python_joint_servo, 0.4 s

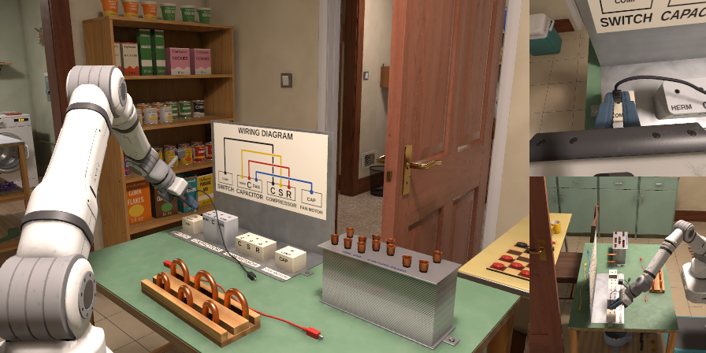R joints -48 43 84 -62 35 94, 630 465 909, 71 3 -71, 3 -100 -1, 11. Torso joints 423. Base. Camera -118 -631 1296, 67 70 -23, 72 -69 -1
arm.servo_j([-0.839, 0.748, 1.474, -1.089, 0.608, 1.641])
arm.gripper.move(0.011)
torso.move(0.423)
base.move(0.000, 0.000, 0.000)

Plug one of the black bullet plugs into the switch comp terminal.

arm.servo_j([-0.839, 0.776, 1.476, -1.132, 0.594, 1.692])
arm.gripper.move(0.000)
